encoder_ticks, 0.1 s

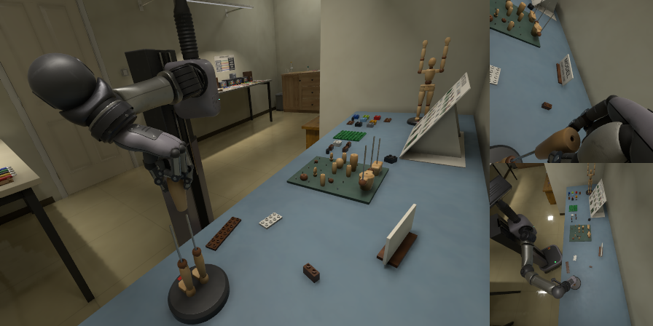R joints 105 116 95 69 -71 -86 -55, 235 -619 971, -1 5 -100, 98 18 0, 11, tips 12 23 105, 13 56 106, 5 37 54, -9 36 48. Torso joints 729. Base. Camera 432 -922 1143, -22 89 -40, 98 19 -12
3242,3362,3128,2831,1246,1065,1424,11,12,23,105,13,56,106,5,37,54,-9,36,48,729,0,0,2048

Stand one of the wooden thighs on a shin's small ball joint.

3246,3367,3113,2835,1252,1076,1421,0,14,31,103,14,48,104,5,37,54,-9,36,48,729,0,0,2048
